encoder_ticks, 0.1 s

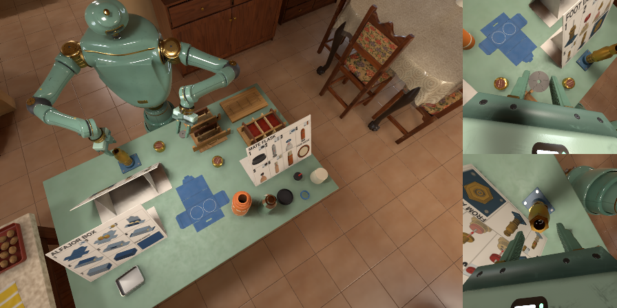R joints 88 30 -83 97 -131 112 122, 476 -110 231, -1 4 -100, -100 3 1, 66. L joints 71 72 -55 127 -126 86 -3, 460 271 320, 47 -28 -83, -51 -86 1, 41. Torso joints 376. Base. Camera 1009 459 1303, -39 4 -92, 7 100 2
3050,2388,1100,3154,554,3324,3434,66,2861,2872,1423,3488,619,3031,2016,41,376,0,0,2048

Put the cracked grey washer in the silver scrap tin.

3062,2440,1139,3187,637,3275,3231,66,2862,2871,1422,3487,618,3032,2016,35,375,0,0,2048
